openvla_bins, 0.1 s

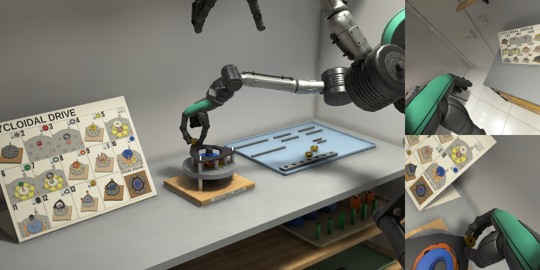R -22 14 1869, -1 94 33, -91 -14 38, 17, tips 14 30 124, 24 62 126, 6 62 125, -10 40 60, -21 40 54. L 51 -208 1198, 0 94 33, 100 -1 2, 96, tips 15 12 123, 21 -106 124, 4 -106 125, -13 -107 122, -28 -104 102. Base. Camera 1572, 0 -94 -34

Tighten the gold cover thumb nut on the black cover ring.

128 128 128 127 165 141 6 128 128 128 128 128 128 128 128 128 128 128 127 128 128 128 128 128 128 128 128 128 255 128 128 128 128 128 128 128 128 128 128 128 128 128 128 128 128 128 128
